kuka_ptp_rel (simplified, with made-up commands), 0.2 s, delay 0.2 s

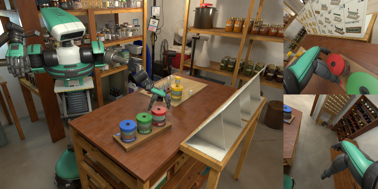R joints 99 64 -47 128 -94 109 -122, 375 -211 358, 0 0 -100, 100 0 0, 96, tips 15 -12 123, 21 106 124, 4 106 125, -13 107 122, -28 104 102. L joints 81 50 -67 69 40 -102 94, 590 463 134, 1 -1 -100, -10 -99 0, 96, tips 15 10 124, 24 -105 125, 6 -105 125, -10 -40 66, -22 -39 60. Torso joints 286. Base. Camera 1440 76 686, -85 28 -45, 31 95 0

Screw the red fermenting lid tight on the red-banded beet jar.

R: PTP_REL {A1 0.05, A2 -0.10, A3 -0.02, A4 0.01, A5 -0.01, A6 0.07, A7 0.08}
L: PTP_REL {A1 1.11, A2 -6.16, A3 0.66, A4 -11.90, A5 -1.29, A6 -1.05, A7 5.03}
L: GRIP(86.7)
L: SET_thumb({thumb_x 0.0, thumb_y -3.5, thumb_z 0.4})
L: SET_index({index_x 0.0, index_y 3.5, index_z 0.5})
L: SET_middle({middle_x 0.0, middle_y 2.6, middle_z 0.0})
